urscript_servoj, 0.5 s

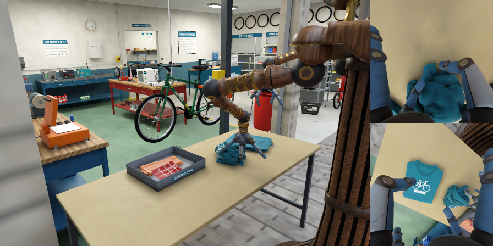R joints 63 105 -104 114 99 -71 -31, 616 -354 377, 0 0 -100, 21 98 0, 110, tips 0 -65 179, 146 0 158, 0 65 179, -146 0 158. L joints 18 80 -124 99 72 -58 26, 556 -6 69, 0 -2 -100, -45 89 -2, 60, tips 0 40 179, 145 0 158, 0 -40 178, -146 0 157. Torso joints 503. Base. Camera -354 1295 789, 72 -63 -29, -66 -75 -3
servoj([1.1070, 1.8360, -1.8156, 1.9832, 1.7224, -1.2425, -0.5410]) # right
rq_move(112) # right
set_thumb([0.000, -0.065, 0.179]) # right
set_index([0.146, 0.000, 0.158]) # right
set_middle([0.000, 0.065, 0.179]) # right
set_ring([-0.146, 0.000, 0.158]) # right
servoj([0.3187, 1.3960, -2.1712, 1.7313, 1.2538, -1.0039, 0.4572]) # left
rq_move(177) # left
set_thumb([0.000, 0.040, 0.179]) # left
set_index([0.145, 0.000, 0.158]) # left
set_middle([0.000, -0.040, 0.178]) # left
set_ring([-0.146, 0.000, 0.157]) # left
set_torso([0.503])
set_base([0.000, 0.000, 0.0000])

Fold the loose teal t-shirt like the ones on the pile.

rq_move(111) # right
set_thumb([0.000, -0.064, 0.179]) # right
set_index([0.146, 0.000, 0.157]) # right
set_middle([0.000, 0.064, 0.179]) # right
servoj([0.2832, 1.3534, -2.1772, 1.6615, 1.2535, -1.0056, 0.4365]) # left
set_index([0.146, 0.000, 0.158]) # left
set_middle([0.000, -0.040, 0.179]) # left
set_base([0.000, 0.000, -0.0004])
